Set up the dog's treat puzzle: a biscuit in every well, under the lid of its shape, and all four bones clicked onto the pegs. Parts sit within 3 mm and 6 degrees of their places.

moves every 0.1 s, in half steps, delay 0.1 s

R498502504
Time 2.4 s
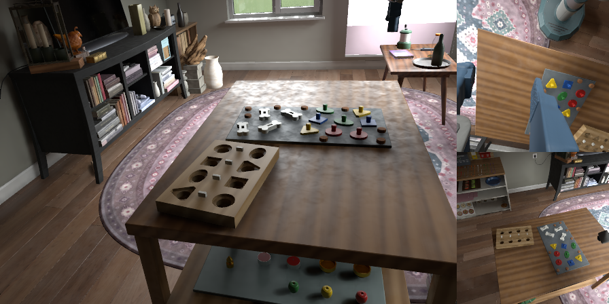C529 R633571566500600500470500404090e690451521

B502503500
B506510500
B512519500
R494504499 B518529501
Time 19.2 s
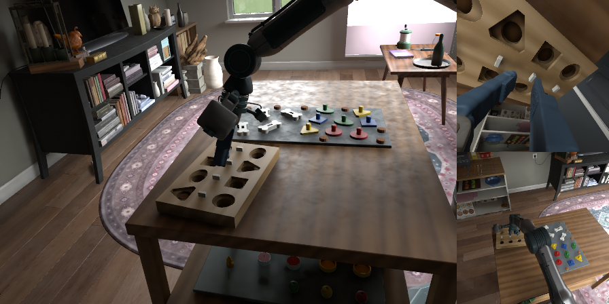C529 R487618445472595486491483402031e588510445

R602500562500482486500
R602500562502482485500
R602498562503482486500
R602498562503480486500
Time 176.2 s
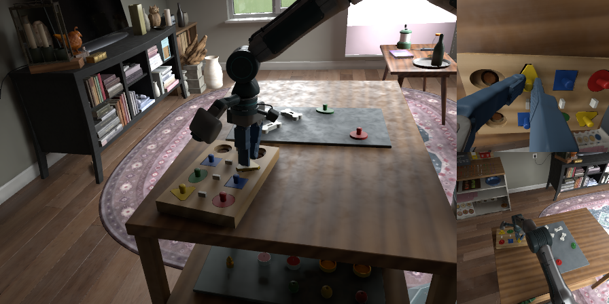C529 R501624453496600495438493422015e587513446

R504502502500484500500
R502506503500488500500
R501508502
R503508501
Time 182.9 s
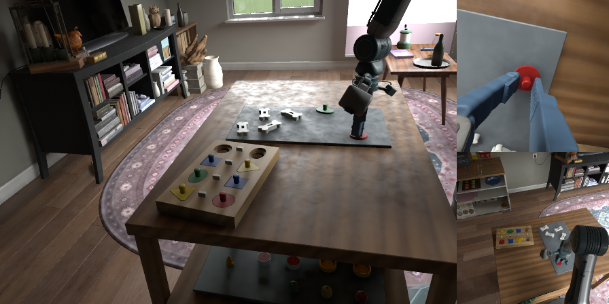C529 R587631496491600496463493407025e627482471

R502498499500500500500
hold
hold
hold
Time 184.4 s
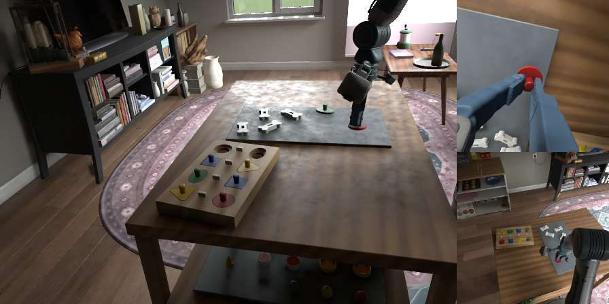C529 R583620495490599496464493407015e632477466

R388492482
R385498482
R387496481
R388496482
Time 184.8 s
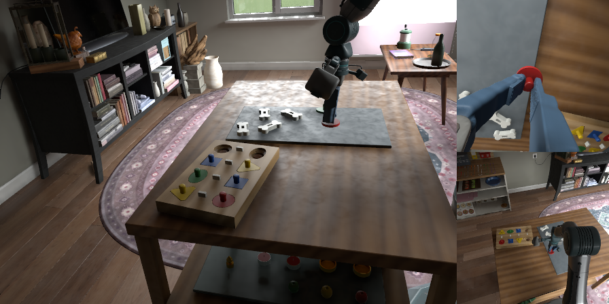C529 R561617492492600496464493407015e623481464

R385498482
R385498482
R386496483
R386496483
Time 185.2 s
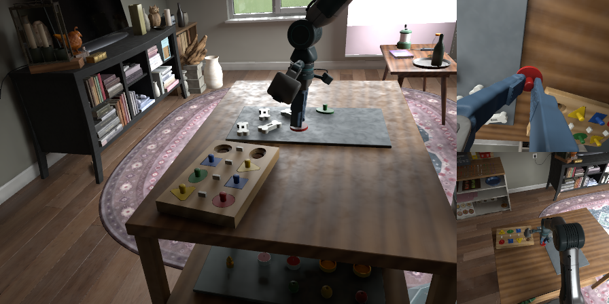C529 R537617489492600496463493407015e610490463

R386498483
R386498483
R386496483
R386496483
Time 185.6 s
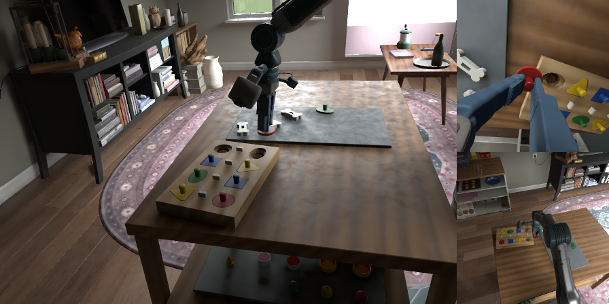C529 R513616486492600496464493407015e596504461

R393502484
R402508486
R425518490
R456530494
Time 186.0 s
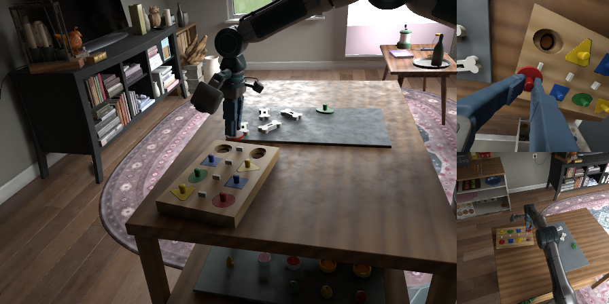C529 R490617482492600496464493407015e583524460

R482530497
R496520498
R502508499
hold
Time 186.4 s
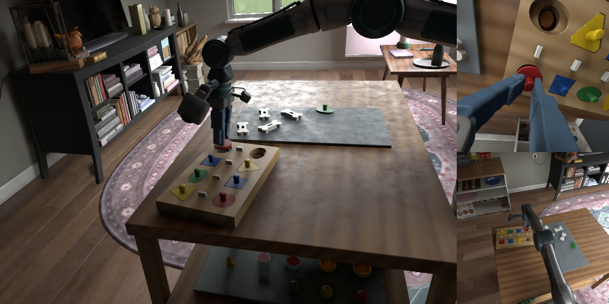C529 R483623481491600496464493407015e579535460

R503498501
hold
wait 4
R504496500
hold
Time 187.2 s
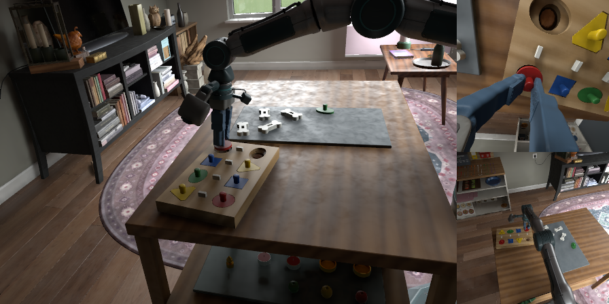C529 R483624482491599496464493407015e579535460

hold
hold
R503502501
R501506502
R500508500
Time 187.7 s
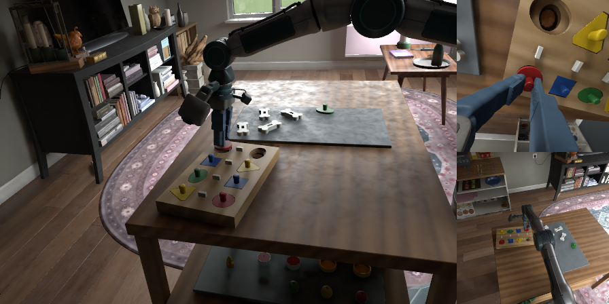C529 R484624482491599496464493407015e579535460

R502508499
R503510498
R504510500
hold
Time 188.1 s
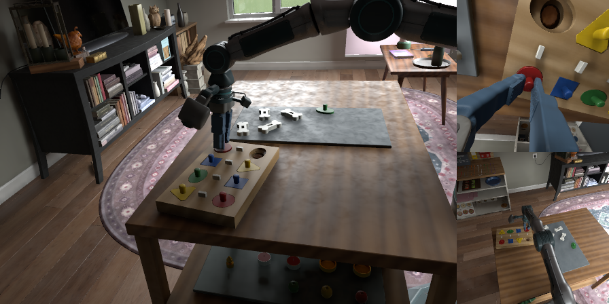C529 R483627482491599496464493407015e579537461

hold
hold
R503496498500500500510
hold
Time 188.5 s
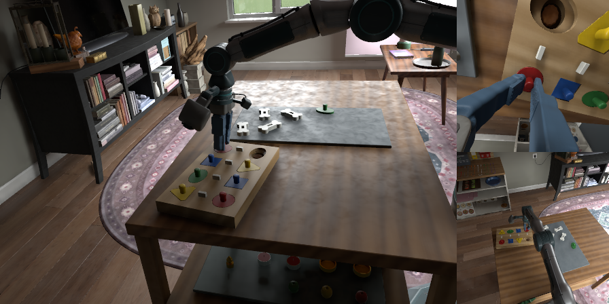C529 R483627482491599496464493407015e579537461

hold
R503498501
R503494501
R504476500
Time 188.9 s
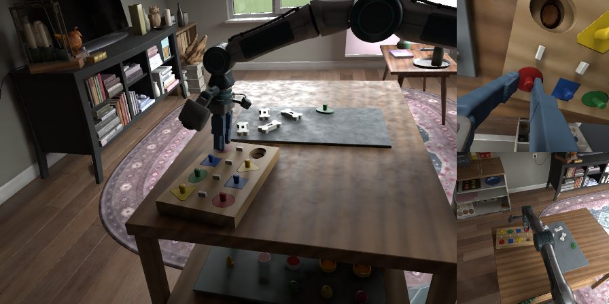C529 R483627482491600496464493407025e578537461

R511454503
R535448518
R562456539
R581474558499500498500
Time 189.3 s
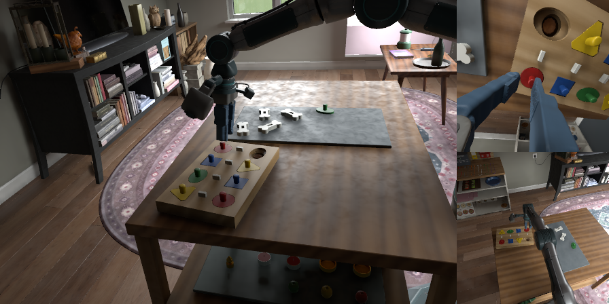C529 R487619484491599496464493407025e581530461

R589488565
R590498566
R591498564501500497500
R591498564500500496500
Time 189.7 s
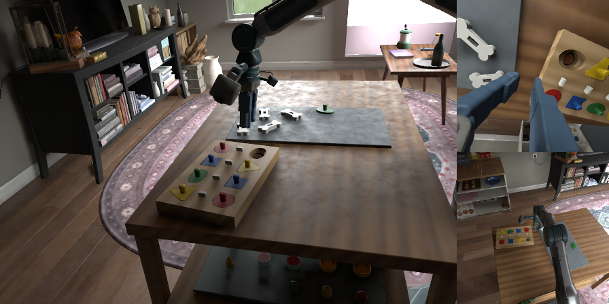C529 R505617498491599495464492407025e591514467

R591498564
R589498565500500496500
R591498564
R591498564500500496500
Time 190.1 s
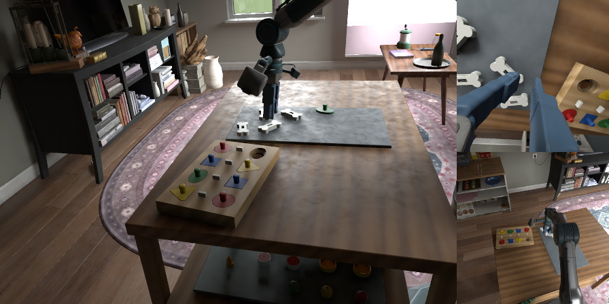C529 R524618511493600495464493407025e600505474

R591498564
R589496565
R589498565501500497500
R591496564500500496500
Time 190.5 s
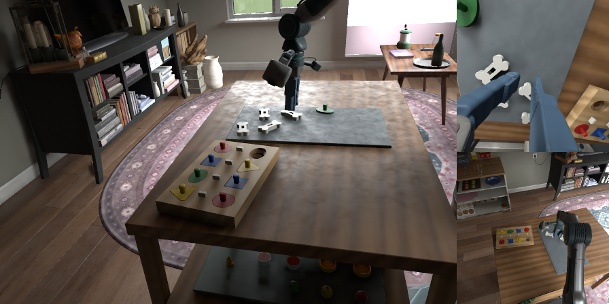C529 R543618525494600494464492407025e609500481

R590498562
R590498562
R587498561501500497500
R580500556
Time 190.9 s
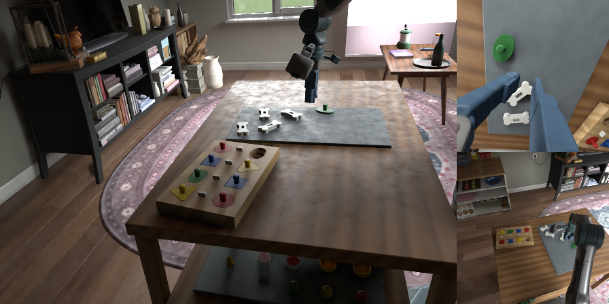C529 R562618538495600493464492407025e618497487

R568504549501500497500
R550512535
R532520520
R516518507
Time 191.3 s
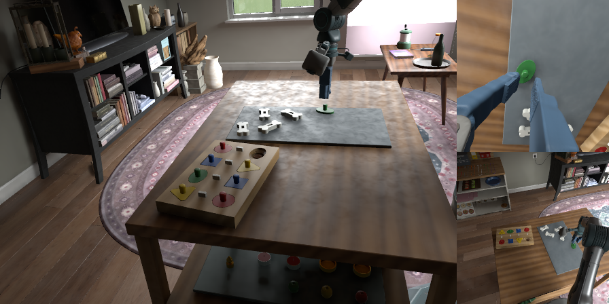C529 R574620548496600493464492407025e625497493

R506510499
R501502497
hold
hold
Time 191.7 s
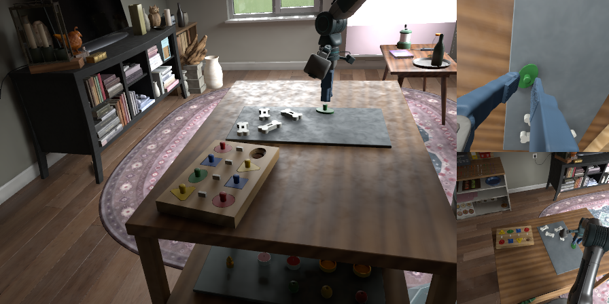C529 R575622549497600493464493407025e625498495

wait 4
R500496496
hold
hold
hold
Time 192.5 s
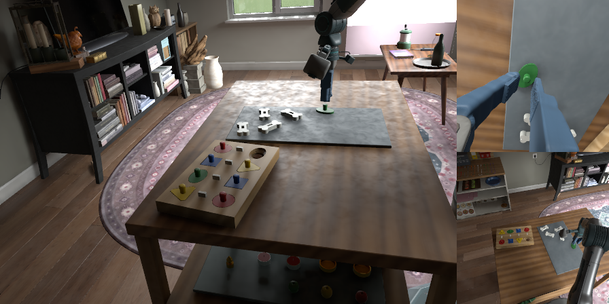C529 R575622548497600494464493407025e625498494

R499512498
R496526498
R498534497499502498500
R501530497
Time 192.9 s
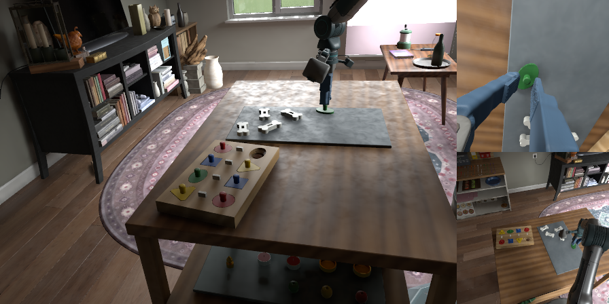C529 R574626548497600493464493407025e624500495

R501522497
R501514497
R501506497
hold
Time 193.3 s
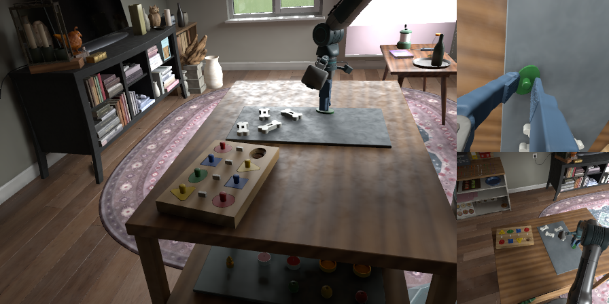C529 R574631548498600493463493407025e622503497

hold
R502496499501500502487
hold
hold
hold
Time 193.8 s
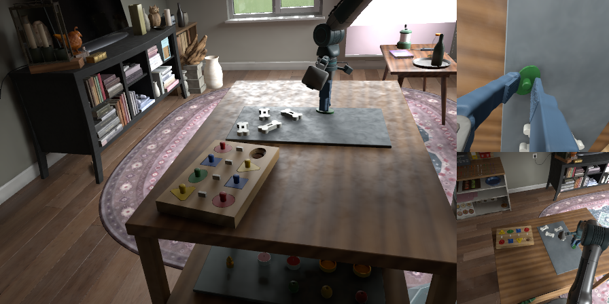C529 R574631548497600493463493407017e622503497

hold
hold
R502476496
R500452493
R488430481500506500500
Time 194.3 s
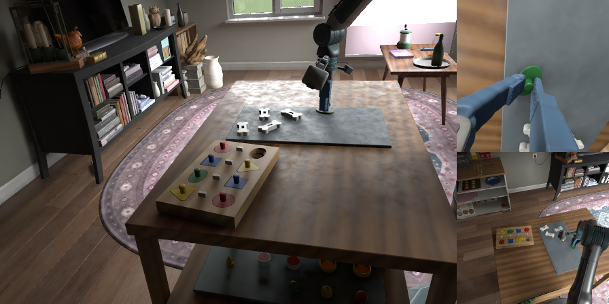C529 R574630548497600493463493407015e622502497

R472428466500514500500
R456452447500524500500
R446480435499532498500
R441496428499536498500
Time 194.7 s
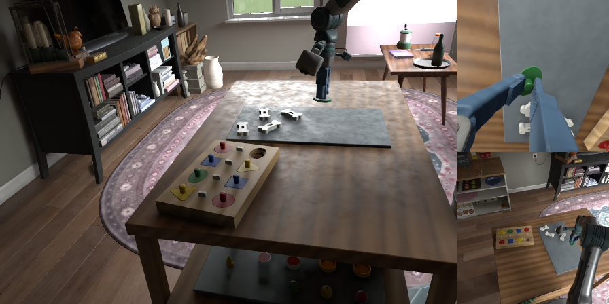C529 R569617542496600494454493411015e623495490

R441498428500536500500
R441498428501536502500
R441498431499536503500
R441496431498536501500
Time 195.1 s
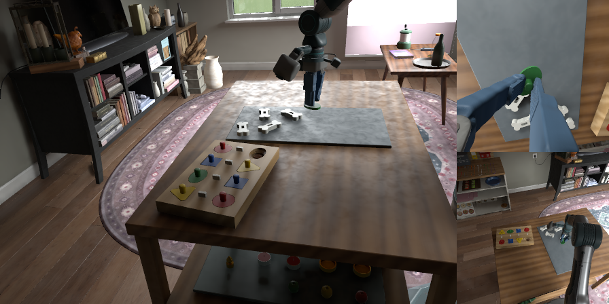C529 R556617528496600495432494427015e617494482

R442496430498536501500
R441496428501534502500
R441498428501534502500
R440498429499536503500
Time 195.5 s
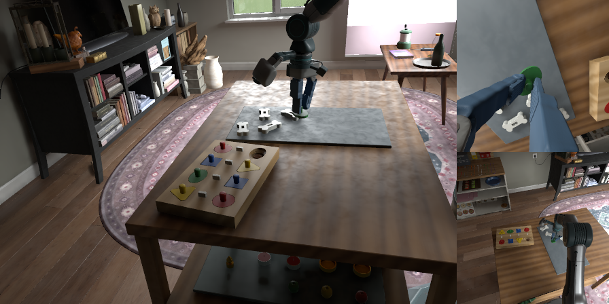C529 R544617513495600496416494447015e612494475

R442498430498536501500
R442496430498536501500
R442496430501536502500
R442498430501536502500
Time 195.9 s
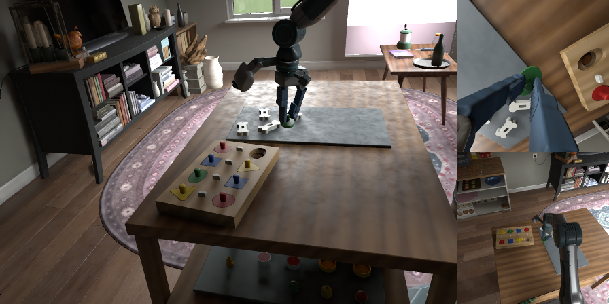C529 R531617499494600498405493471015e605496467

R442498430499536503500
R440498429498534501500
R440498429498532501500
R445508433500524500500
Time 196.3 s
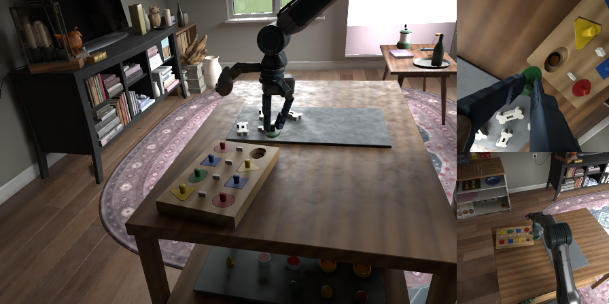C529 R518617485493600500400493497015e599500460

R455516443501514502500
R470526462
R487528482
R497522495
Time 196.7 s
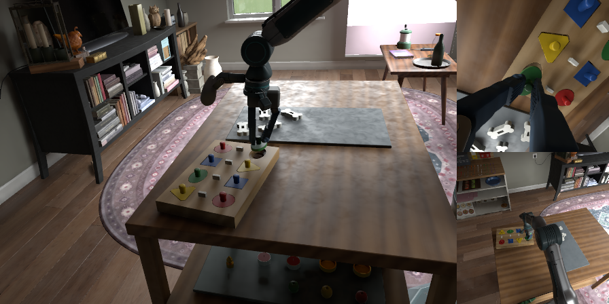C529 R508621473493600501401493509015e592506454

R502512499
hold
hold
hold
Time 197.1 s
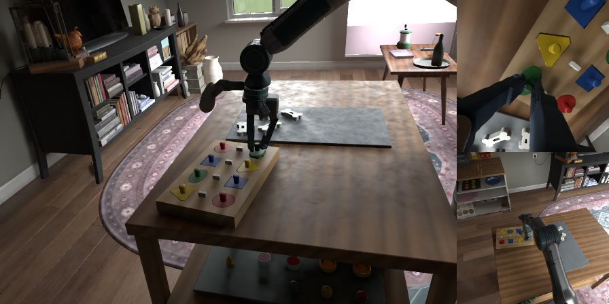C529 R508624472493600501401493509015e591508454

hold
hold
R502498499
hold
R503500501
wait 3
